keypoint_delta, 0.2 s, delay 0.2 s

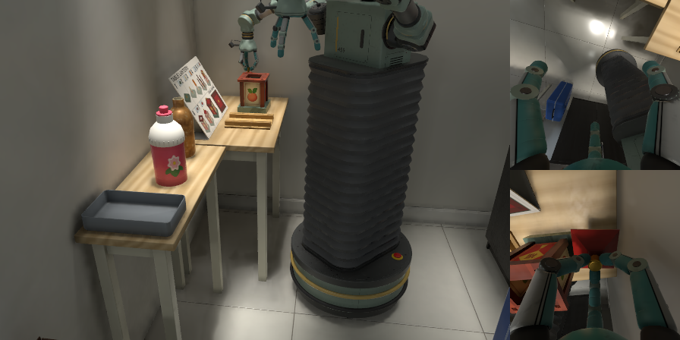R -43 550 2277, 0 100 1, 72 0 69, 16, tips 0 -16 145, 14 8 144, -14 7 144. L 102 263 1338, 0 100 0, -59 0 81, 142, tips 0 82 147, 71 -41 147, -71 -41 147. Base. Camera 1465, -1 45 89, 100 2 0

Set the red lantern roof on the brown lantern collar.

R512415432511501509489501490t500511494i485491491m516491490 L500500500 B500500500
